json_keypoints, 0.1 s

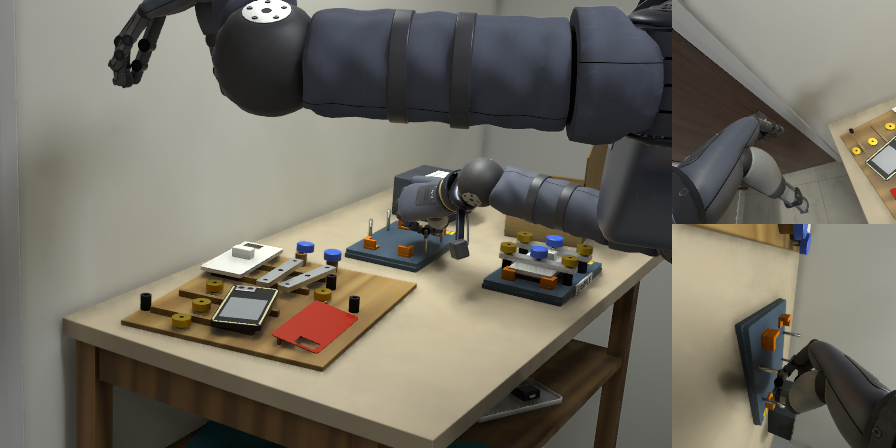R 443 -609 42, 3 -81 -59, 100 4 0, 2, tips 15 33 124, 16 57 126, 7 44 66, -10 41 58, -21 40 53. L 611 -3 357, 0 0 -100, -100 0 0, 96, tips 15 12 123, 21 -106 124, 4 -106 125, -13 -107 122, -28 -104 102. Base. Camera 72 1142 578, 28 -92 -29, -95 -30 6
{"right": {"points": [439.4, -512.7, 112.5, 431.8, -609.8, 41.5, 453.9, -609.0, 41.5], "thumb": [14.9, 33.1, 124.1], "index": [16.5, 56.8, 125.5], "middle": [6.8, 43.5, 65.8], "ring": [-9.8, 40.5, 58.2], "little": [-21.4, 40.5, 52.9]}, "left": {"points": [611.2, -3.4, 477.3, 553.1, -3.4, 357.4, 669.1, -3.3, 357.3], "thumb": [15.1, 12.0, 123.1], "index": [21.1, -105.7, 124.2], "middle": [4.0, -106.2, 125.3], "ring": [-12.5, -106.9, 121.5], "little": [-28.1, -104.4, 102.2]}, "base": [0.0, 0.0, 0.000]}

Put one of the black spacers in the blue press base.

{"right": {"points": [437.0, -521.7, 139.1, 431.4, -610.5, 57.9, 451.9, -609.4, 57.9], "thumb": [16.2, 44.6, 120.3], "index": [18.1, 45.2, 121.5], "middle": [6.8, 43.5, 64.1], "ring": [-9.9, 41.3, 56.5], "little": [-21.2, 41.0, 52.1]}, "left": {"points": [611.0, -3.4, 477.5, 552.9, -3.4, 357.5, 668.9, -3.4, 357.4]}}
